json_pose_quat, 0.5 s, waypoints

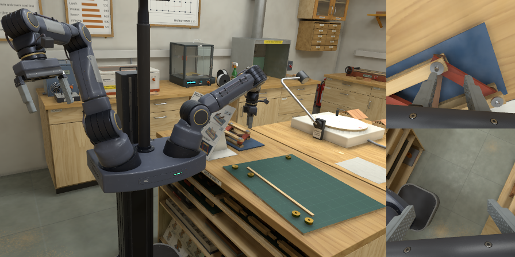R 254 -389 441, 35 20 -91, 50 -86 0, 110. L -132 704 109, 0 0 -100, 87 -50 0, 40. Base. Camera 1159 -488 675, -80 50 -33, 51 86 4
{"right": {"position": [0.254, -0.389, 0.441], "rotation": [0.053, -0.944, -0.256, -0.201], "gripper": 0.110}, "left": {"position": [-0.132, 0.704, 0.109], "rotation": [0.001, -0.865, -0.502, 0.002], "gripper": 0.040}, "base": [0.000, 0.000, 0.000]}

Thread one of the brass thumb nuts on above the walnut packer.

{"right": {"position": [0.255, -0.388, 0.441], "rotation": [0.054, -0.944, -0.256, -0.201]}, "left": {"position": [-0.020, 0.787, 0.109], "rotation": [0.001, -0.645, -0.764, -0.003]}}
